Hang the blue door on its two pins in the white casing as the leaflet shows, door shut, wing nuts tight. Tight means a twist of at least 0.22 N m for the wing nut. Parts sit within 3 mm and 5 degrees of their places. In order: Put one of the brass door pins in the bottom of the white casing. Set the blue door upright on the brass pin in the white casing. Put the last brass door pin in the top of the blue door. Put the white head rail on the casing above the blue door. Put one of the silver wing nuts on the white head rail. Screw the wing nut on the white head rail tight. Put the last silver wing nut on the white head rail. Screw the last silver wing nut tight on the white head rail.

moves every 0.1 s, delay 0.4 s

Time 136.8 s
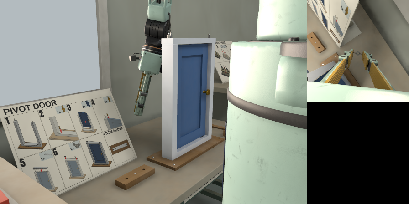C513 R486567526476597498493501600039e521379472

R521450513499513498500
R521450512499512498500
R522450511500512499500
R523450511500512499500
R524450509500512500500
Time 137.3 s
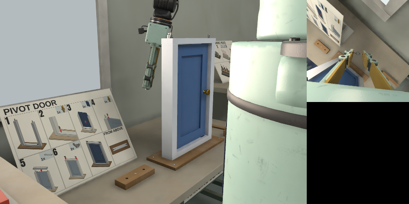C513 R495543533478598502514501599039e528364464

R525450508500512500500
R526451506500513500500
R527452505501513500500
R531454503501513501500
R534456502501513501500
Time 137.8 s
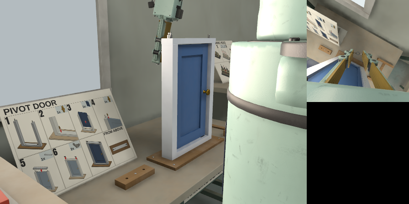C513 R507517539480598507536501593039e537348453

R538461501501515501500
R542466499500516500500
R547475498500517500500
R550483497500518500500
R550495496500517500500
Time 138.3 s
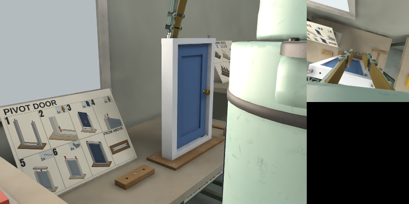C513 R525490541480597515559500581039e549331436

R548503496500516500500
R540511497499513499500
R529515497499510498500
R515515498
R505512499500502498500
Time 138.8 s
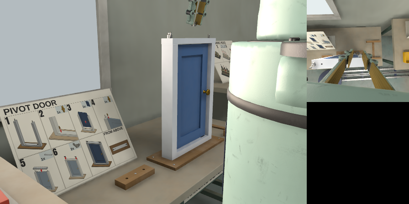C513 R549480539484596521581501559039e560325428

R500506500
hold
hold
R500500500
hold
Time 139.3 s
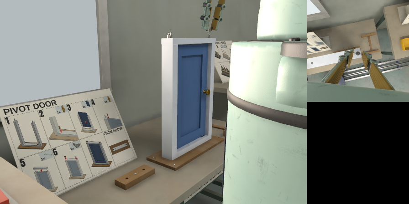C513 R560486538487597522587501549039e564327430

R500502501
R500504501
R501506501
R501506500
R500505500
R500506500
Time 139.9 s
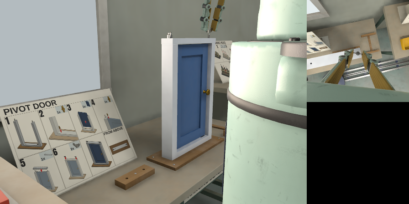C513 R559487538487597522588500548039e563328431

R500507501
R500506500
R500504500
R500500500
hold
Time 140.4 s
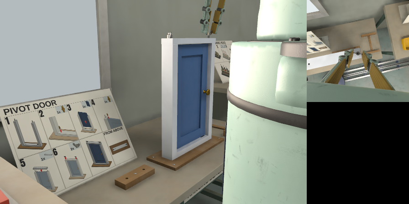C513 R560490538487597522587501548039e563329432

hold
hold
hold
hold
R500500500500500500514
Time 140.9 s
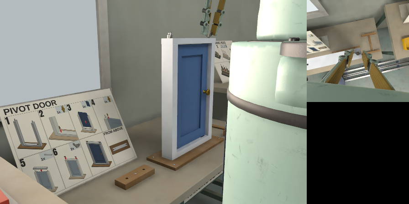C513 R559491538487597522587500548039e563329433

R500500501500500500507
hold
hold
hold
R499500500498500500500
R499501501495500499500
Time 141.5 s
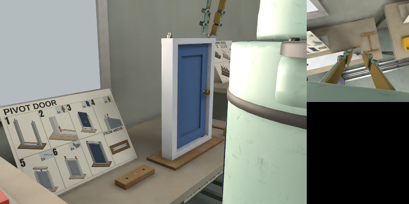C513 R560491538487597522587500548046e563329433

R499503502491499496500
R499503503487499493500
R498503503487500491500
R499503503489500492500
R500502501493500494500
R500501501
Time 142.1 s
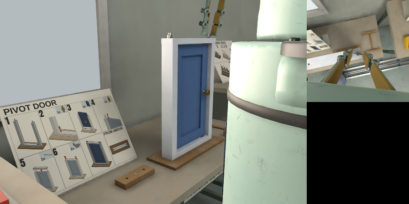C513 R559491538489598516587502549046e562331436

hold
hold
R500500500500499500500
R500500500500492500500
R500500500500483500500
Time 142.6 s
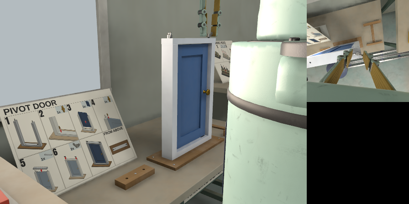C513 R559492539499600500587501549046e558338444

R500500500500472500500
R500500500500464500500
R500500500500461500500
R500500500500463500500
R500500500500477500500
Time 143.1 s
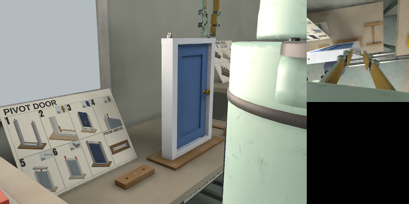C513 R559492539500600500578500563046e557338444

R500500500501491500500
hold
R500500500500501500460
R500500500500501500460
R500500500500500500460
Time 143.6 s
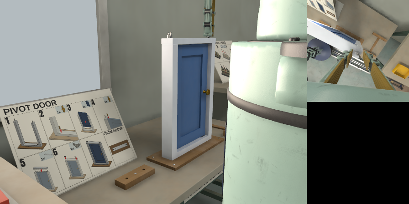C513 R559492539500600499533501594046e557338444

R500500500500500500460
R500500501500500500470
hold
R500500500500503500500
R500500500500518500500
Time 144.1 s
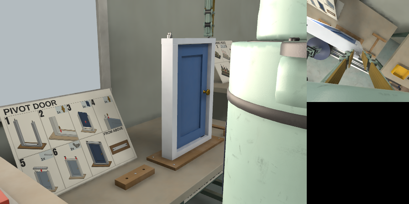C513 R559492539500600500532500595025e557338444

R500500500500533500500
R500500500500542500500
R500500500500543500500
R500500500500543500500
R500500500500543500500
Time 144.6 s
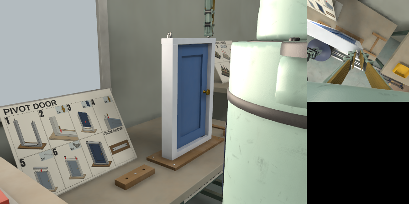C513 R559493539500600500542500591015e557338444

R500500500500543501500
R500500500500542501500
R500500500500542500500
R500500500500542500500
R500500500500541501500
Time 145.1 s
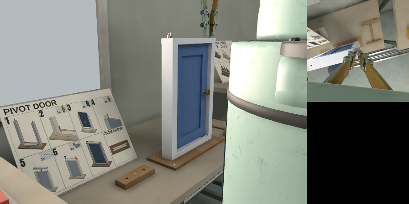C513 R559493539500600500596500528015e557338444

R500500500500541501500
R500500500500541501500
R500500500500541500500
R500500500500542501500
R500500500500542501500
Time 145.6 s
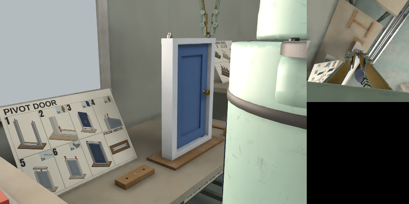C513 R559493539500600500589500454015e557338444

R500500500500541501500
R500500501500541500500
R500500501500541500500
R500500501500542500500
R500500501500541500500
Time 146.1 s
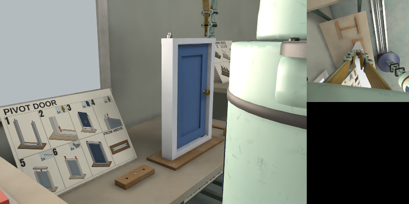C513 R559493539500600501540501408015e558338444

R500500501501540500515
R500500501501528500500
R500500501500512500500
hold
hold
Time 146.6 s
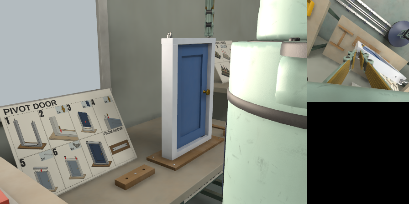C513 R559493539500600500460500408015e557338444

hold
R500489500
R499480498
R492482488
R486493480
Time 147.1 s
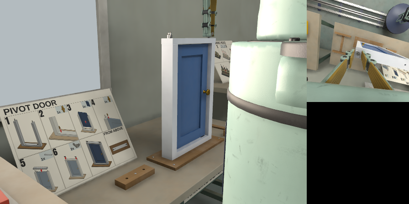C513 R559493539500600501444501417030e557338444

R488501483500500500500
hold
hold
R500500501499500501470
hold
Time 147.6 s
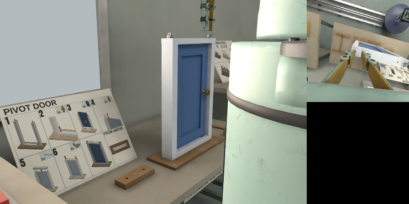C513 R555487534501600501444502417030e555332437

hold
hold
hold
hold
R500501500
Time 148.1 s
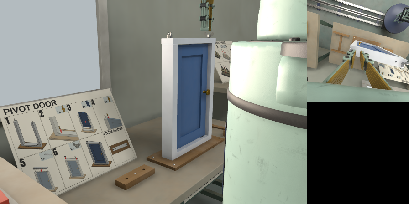C513 R555487533500600501444501417004e555332437

R500507500
R499512501
R492510508500497500500
R487503516500495499500
R491500524500494499500
R501501527500494500500
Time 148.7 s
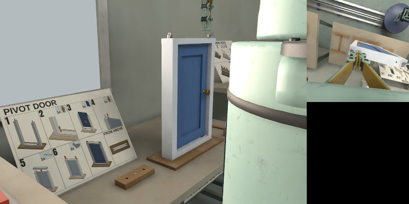C513 R555490534500600501444501417000e555333439

R513501525500493501500
R521501519501493501500
R527501509502494500500
R529500498501494500500
R525500487501494500500
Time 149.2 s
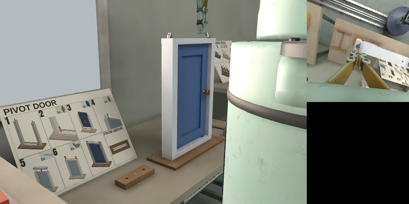C513 R552490543500600500452500412000e553339445

R520500479501494500500
R508499473501494499500
R499499471500494499500
R488500475499493499500
R480500480499493499500
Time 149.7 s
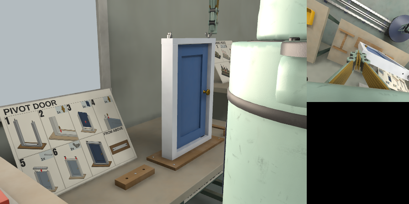C513 R566491543499600501464501407000e561339445

R473500492499494500500
R471500501498494500500
R474500513498494500500
R480501521499494500500
R491500526500493501500
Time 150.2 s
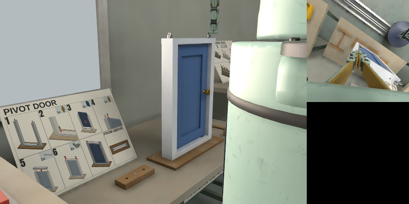C513 R561491532500600502474502404000e559333438

R501501528500493501500
R512501526501494501500
R521502520501494501500
R527501509501494501500
R529500501501494500500
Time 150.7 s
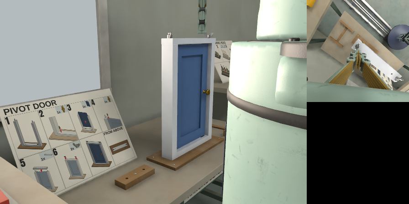C513 R552490542500600500486500401000e553339445

R526500489501494499500
R520500480501493499500
R510500473501493500500
R501499471500494500500
R489499473500494499500
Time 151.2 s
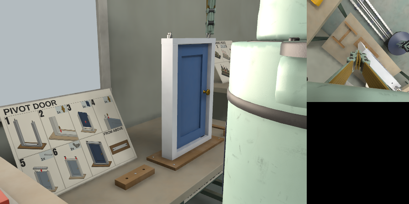C513 R564491545499600500497500400000e560341447

R480500480500494499500
R473500490499494499500
R471500500498494500500
R473501512498493500500
R480501520499493500500
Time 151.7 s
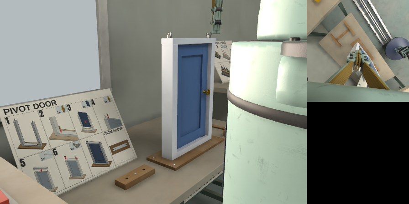C513 R562491533500600503509503400000e559333438

R490501527499494501500
R499501529500494501500
R511501527500494501500
R519501520501494501500
R527500511501494501500
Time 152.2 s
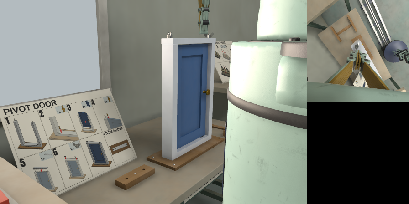C513 R551491538501600501520500402000e553337443

R529500501501493501500
R525501489501493500500
R520501480501494499500
R511500474501494499500
R502499472500494500500
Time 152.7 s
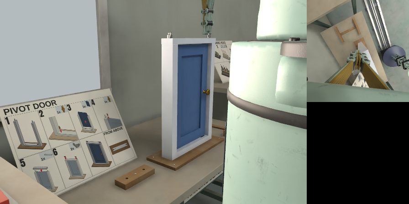C513 R561491547499600500531500405000e559342448

R490499473500494500500
R480500479499494499500
R474500488499494499500
R472500499499493500500
R474500511498493500500
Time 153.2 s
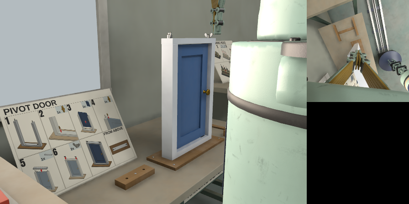C513 R566491536499600502541502409000e562336442

R478501520499494500500
R487502527499494501500
R498501528500494501500
R511501526500494501500
R519501521501494501500
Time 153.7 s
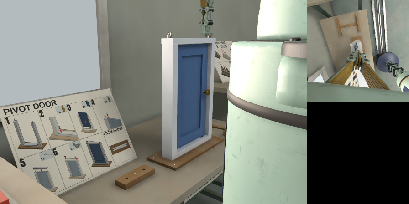C513 R552491536501600501552501415000e554335441

R526500511502493501500
R526499501501494500500
R517494496501496500500
R506489496501499499534
R494489486
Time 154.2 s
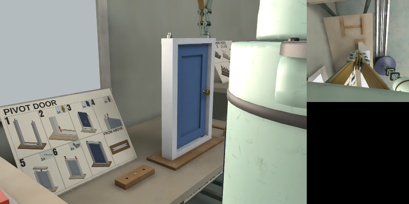C513 R556492547500600500560500420000e555342448

R488493478
R491498482500500500500
R497500493
hold
R500500500
